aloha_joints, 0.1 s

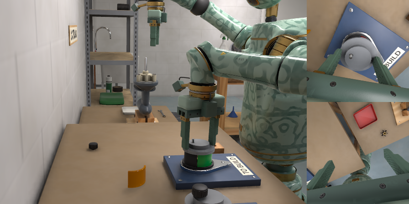R joints 135 21 -102 81 -98 119 -162, 494 -97 309, 0 0 -100, 0 -100 0, 110. L joints 124 97 -113 132 126 -113 15, 323 411 87, 1 0 -100, -85 -53 -1, 70. Torso joints 297. Base. Camera 358 1228 375, 10 -97 -22, -99 -11 2
[2.156, 1.690, -1.973, 2.306, 2.196, -1.979, 0.266, 0.64, 2.354, 0.364, -1.787, 1.410, -1.707, 2.085, -2.834, 1.00, 0.297, 0.000, 0.000, 0.000]

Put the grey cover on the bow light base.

[2.157, 1.688, -1.966, 2.305, 2.206, -1.988, 0.271, 0.64, 2.354, 0.364, -1.787, 1.410, -1.707, 2.085, -2.834, 1.00, 0.297, 0.000, 0.000, 0.000]
